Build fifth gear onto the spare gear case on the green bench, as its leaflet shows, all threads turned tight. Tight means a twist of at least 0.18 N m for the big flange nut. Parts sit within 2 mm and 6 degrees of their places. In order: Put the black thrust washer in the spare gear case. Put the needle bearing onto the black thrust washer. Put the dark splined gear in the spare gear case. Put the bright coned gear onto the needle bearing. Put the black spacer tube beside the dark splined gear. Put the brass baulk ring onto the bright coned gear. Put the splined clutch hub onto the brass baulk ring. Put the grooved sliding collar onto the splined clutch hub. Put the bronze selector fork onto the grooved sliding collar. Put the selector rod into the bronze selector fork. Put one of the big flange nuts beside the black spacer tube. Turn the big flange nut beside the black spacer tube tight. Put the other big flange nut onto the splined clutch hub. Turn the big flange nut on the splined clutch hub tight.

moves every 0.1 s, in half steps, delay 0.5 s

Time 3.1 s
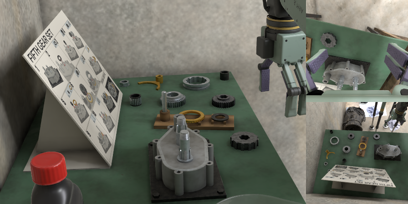C523 R559594463500600500525500403120e576557378

hold
B501500497
B503500488
B506499477
B510499466
B513499456
B515499446
B517498439
B519497432
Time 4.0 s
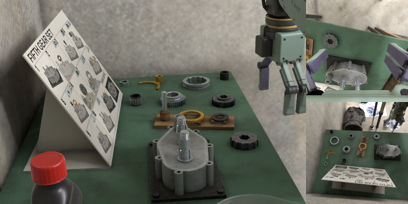C523 R558594466500600500523500403120e574557379

B520497429
B520497427
B520497426
B521497426
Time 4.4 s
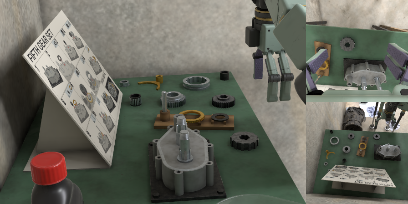C523 R557594484500600500508500400120e561557394

B519498431
B518498435
B516498443
B514499451
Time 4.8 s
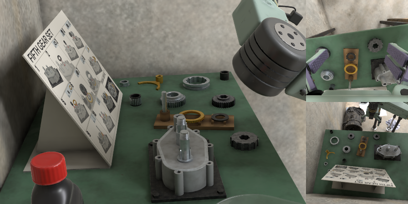C523 R560594513500600500486500401120e544557423

B511499459
B508499471
B505499482
hold
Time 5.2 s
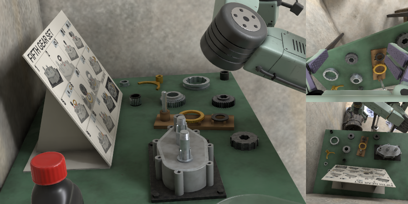C523 R568594538500600500466500406120e534557455

hold
hold
hold
hold
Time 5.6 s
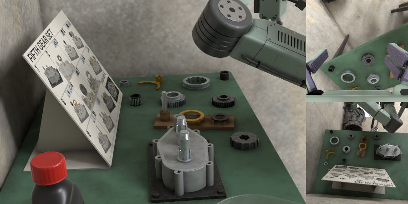C523 R575594551500600500456500410120e532557474

R467512471500494500460
R433524443500488500460
R421532432500484500460
R421536432500482500460e510524396
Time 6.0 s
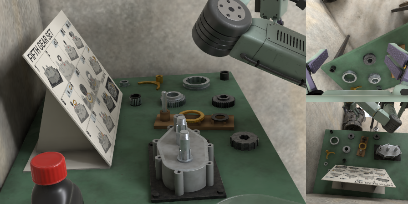C523 R575594551500600500455500411120e531557476

R425536434499480502460e526504393
R424536432499480502462e528512400
R421538432500482500500e537506405
R424538435500482500500e537508416
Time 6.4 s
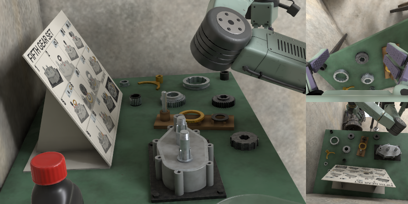C523 R565597543500600500461500408114e530561467

R439540448499484502500
R459544465499490502500
R479538482499494502500
R494524495
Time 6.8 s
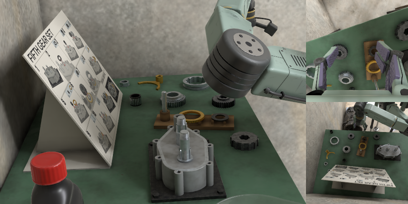C523 R548605529501600500475501403079e534566444

R500514500
R500506500
R500502500
hold
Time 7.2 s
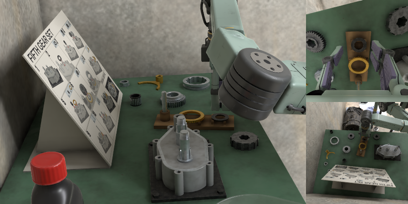C523 R537615519501600500484500401064e539571430

hold
R500514497500502500503
R498526496
R498524496
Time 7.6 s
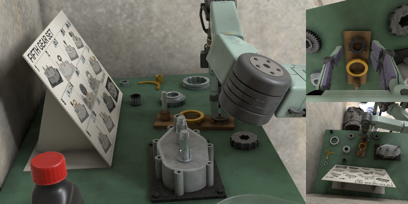C523 R536617518500600500485500401064e539572429

R501514498
R500508500
hold
R500502500
R500500500500500500468
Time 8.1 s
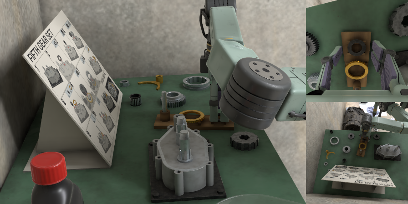C523 R536621518500600500484500401067e539574429

R500500500
hold
hold
hold
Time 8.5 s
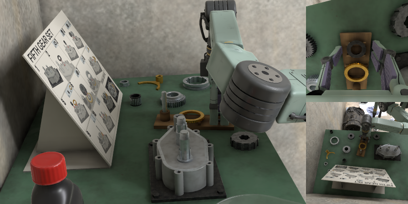C523 R536623518500600500484500401067e539575428

hold
hold
hold
R500500500500500500490
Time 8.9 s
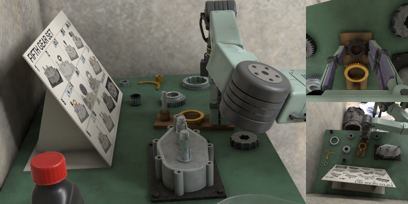C523 R536623518500600500484500401048e539575428

hold
hold
hold
hold
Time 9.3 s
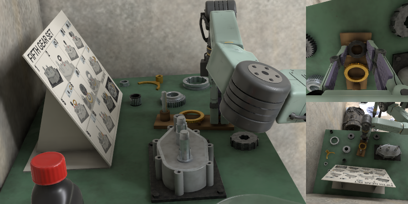C523 R536623518500600500484500401042e539575428

hold
R492466482500482500500
R480436462502460501500
R468434439502436501500
R457446421500418500500
R453452413500410497500
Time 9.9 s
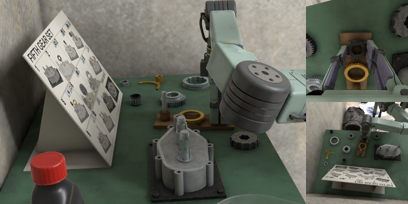C523 R536623518500600500484500401042e539575428

R453454413500410500500e569458453
R453454413499410502500e567456462
R455454414498412499500e560458473
R452454414500410500500e548472478
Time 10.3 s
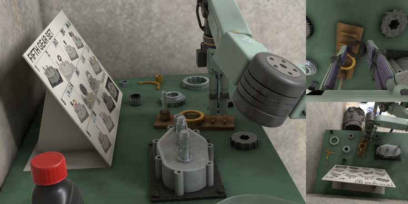C523 R532612510499600501513501401042e546570422

R455458417499412502500e534490482
R463474429499424502500e524496487
R470494446500442500500e513508488
R482510472500470500500e502514491
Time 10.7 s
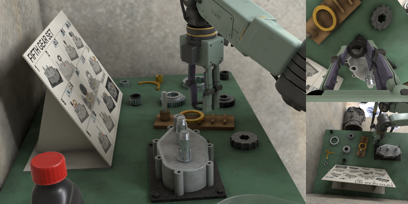C523 R522602491500600501573501432042e560561411

R493518489
R500514500
R502506501
hold
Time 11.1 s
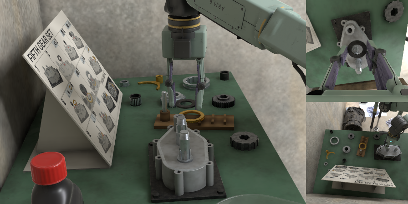C523 R512593473500600501600500490042e569558406

R500502500500500500500
hold
hold
R501504498
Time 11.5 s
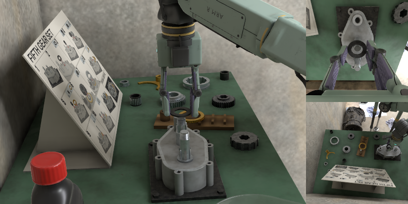C523 R510596469500600501600500504042e569560405

R500512497498500499500
R500518497
R500522500
R500526500
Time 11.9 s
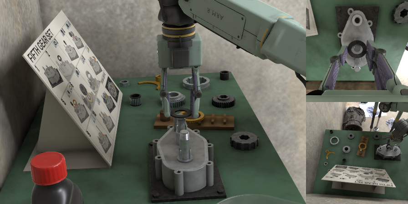C523 R510596469500600501600500503042e569560405

R500526500
R500524500
R500526500
R500526500
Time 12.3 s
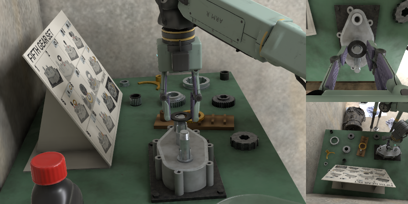C523 R510599468500600500600500503042e569561405

R500524500
R500526500
R500524500
R500520500
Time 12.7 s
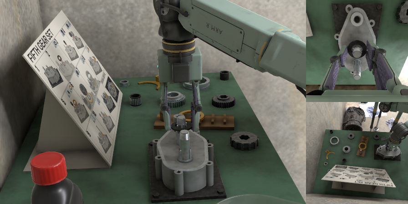C523 R510604468500600500600500503042e569564403

R500514500
R500508500
hold
R500506500
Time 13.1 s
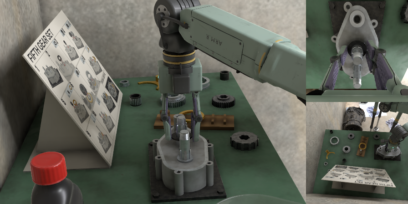C523 R510610468500600500600500503042e569567402

hold
hold
R500506500500500500515
hold
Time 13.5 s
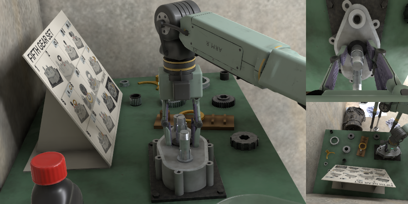C523 R510613468500600500600500503042e569568402

hold
hold
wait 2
R499486504
R495450509
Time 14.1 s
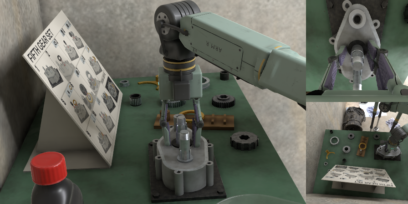C523 R510613468500600500600500503052e569568402

R484434528499500502496
R468450556
R455476577500500500500
R451498585
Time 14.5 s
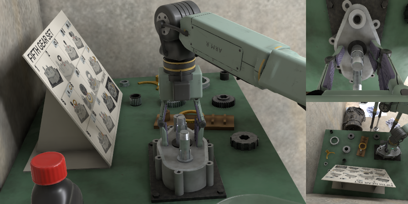C523 R510613468500600500600500503057e569568402

R452508587
R452510590
R453512592
R458512593
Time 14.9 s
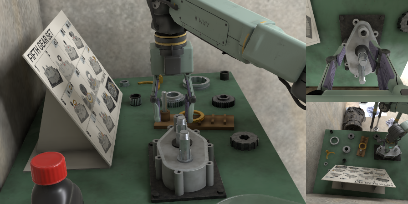C523 R505601477500600500600500503053e563562408

R462512597
R469512597
R474510599
R478510600
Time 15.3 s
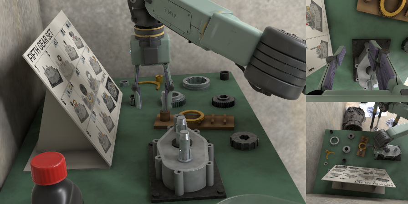C523 R494603497501600500600499503053e549560424

R482512601
R488512600
R490512602
R489512599
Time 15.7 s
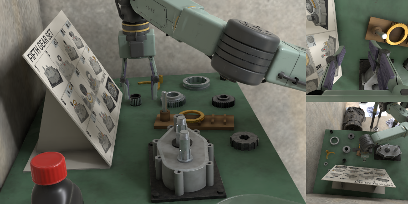C523 R487605518501600499600499504053e537560442

R490518586
R493530560
R497534531
R498526512
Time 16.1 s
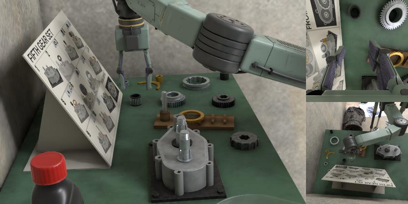C523 R483608540501600499600499504053e531562462

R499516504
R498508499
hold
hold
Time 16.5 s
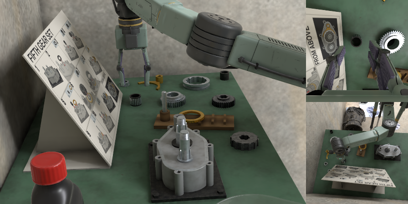C523 R482613556500600499600500503053e528565480

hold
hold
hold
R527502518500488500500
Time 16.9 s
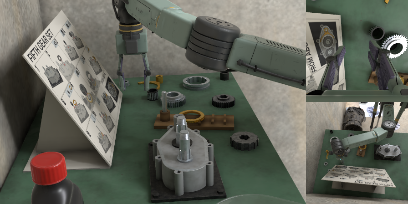C523 R481616557500600499600500504053e528567480

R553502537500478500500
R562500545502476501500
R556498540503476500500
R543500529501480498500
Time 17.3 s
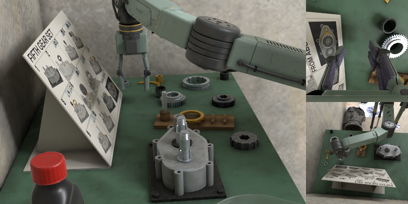C523 R481616557500600500600500503053e528567480

R533500523500486500500
R521500515500492500500
R513500509501494498500
R507500504
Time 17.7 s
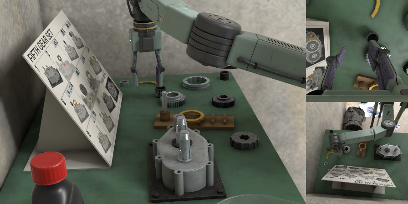C523 R492616564499600500598501519053e528565482

hold
hold
R500500500
hold
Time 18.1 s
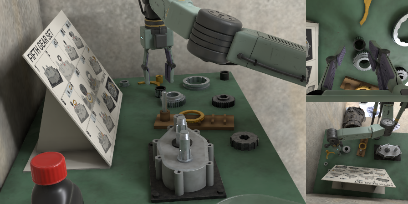C523 R498616569499600500596501528053e529564484

hold
R500520503
R502536504498498499500
R503538503
R502526501
R500516500
R498510499500500500471
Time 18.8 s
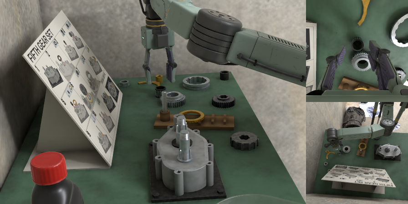C523 R499616569500600501596500529053e529564484

R498508499
hold
R500502500
hold
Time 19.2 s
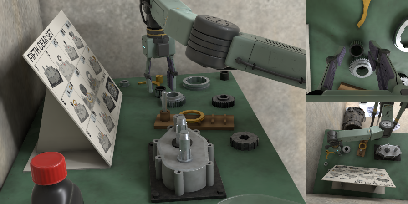C523 R500623570500600500595500530053e528567484

hold
R501462498
R501426496
R504414480500502503490
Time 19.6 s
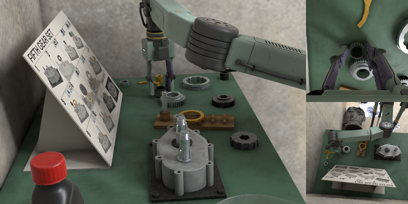C523 R499625570501600500595500530038e528568484

R505424457
R506442431500506500500
R510464411500508497500
R511478401498508499500
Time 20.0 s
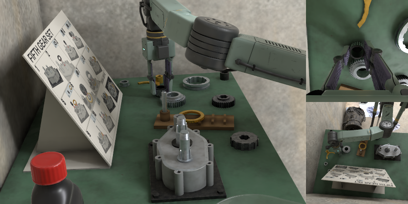C523 R499622570501600500595499530032e528567484

R510484398498508499500
R509486400498508499500
R509486400498506499500
R512486397498506499500
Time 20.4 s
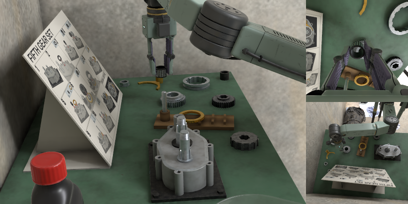C523 R500605561499600500596501527031e531558476

R510486398498508499500
R509486397498508499500
R509486400500508497500
R511486401498508499500
